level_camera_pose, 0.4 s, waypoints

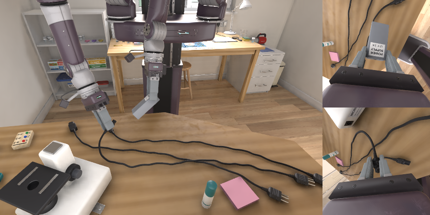R -188 416 478, 39 87 -31, -67 49 56, 21. L -32 340 568, -5 95 -31, -22 29 93, 53. Camera 496, 1 57 82, 100 -1 0
R453604370539587469433549556021 L492585392495595469478529593053

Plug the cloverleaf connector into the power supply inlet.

R460603369544584467466550580000 L489582393503588453475546585043
